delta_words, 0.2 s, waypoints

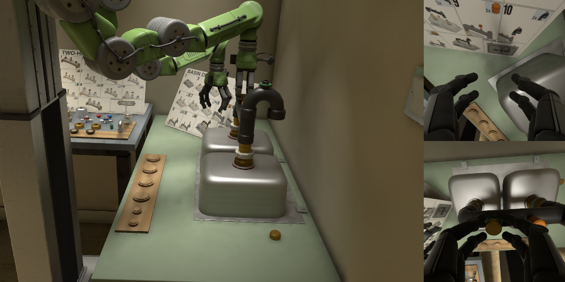R 123 331 1208, 0 100 0, -2 0 -100, 28, tips 18 -22 146, 18 22 146, -18 22 147, -18 -22 146. L 35 452 1458, 0 100 0, 84 0 -55, 58, tips 19 37 146, 18 -37 146, -18 -37 147, -18 37 147. Base. Camera 637, 2 38 92, 100 -5 0

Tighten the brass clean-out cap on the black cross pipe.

R right 1 ccw 27 close 2t500502500i500499500m500497499r500502500 L right 0 tipaway 0 close 1t500500500i500500500m500499500r500500500 B500500500
